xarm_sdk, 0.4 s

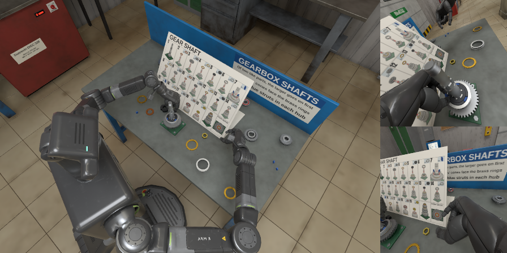R 552 -21 954, -19 69 -70, 96 27 0, 18, tips 15 24 124, 15 70 125, 6 44 74, -10 40 66, -22 39 59. L 445 291 887, -10 -10 -99, -71 70 0, 1, tips 15 -35 124, 16 -57 126, 6 -44 66, -10 -41 59, -21 -41 54. Base. Camera 124 -353 1924, 28 42 -86, 82 -57 -1
right.set_servo_cartesian([551.6, -21.1, 954.0, -179.8, -45.9, 105.3])
right.set_gripper_position(157)
right.move_thumb(14.7, 24.1, 124.2)
right.move_index(15.1, 69.7, 125.3)
right.move_middle(6.1, 44.0, 74.0)
right.move_ring(-10.2, 40.0, 65.9)
right.move_little(-21.8, 39.4, 59.1)
left.set_servo_cartesian([444.6, 291.4, 887.0, -179.9, -8.1, -134.8])
left.set_gripper_position(10)
left.move_thumb(15.1, -34.5, 124.5)
left.move_index(15.8, -57.1, 126.2)
left.move_middle(6.2, -44.1, 66.4)
left.move_ring(-10.2, -41.4, 59.5)
left.move_little(-21.3, -41.1, 53.8)
base.move(0.0, 0.0, 0.0)

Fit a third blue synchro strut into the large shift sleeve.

right.set_servo_cartesian([551.5, -21.3, 954.0, -179.8, -46.0, 105.4])
right.set_gripper_position(158)
right.move_thumb(14.9, 24.5, 124.2)
right.move_index(14.9, 69.4, 125.3)
right.move_middle(6.0, 44.0, 73.9)
right.move_ring(-10.2, 40.5, 65.8)
right.move_little(-21.4, 39.9, 58.8)
left.set_servo_cartesian([444.7, 290.8, 878.1, -179.9, -8.2, -134.3])
left.set_gripper_position(0)
left.move_thumb(15.7, -41.5, 122.5)
left.move_index(16.9, -48.8, 123.4)
left.move_middle(6.1, -44.0, 66.2)
left.move_ring(-10.4, -41.6, 59.4)
left.move_little(-20.8, -41.1, 53.6)
base.move(-0.1, 0.1, 0.0)
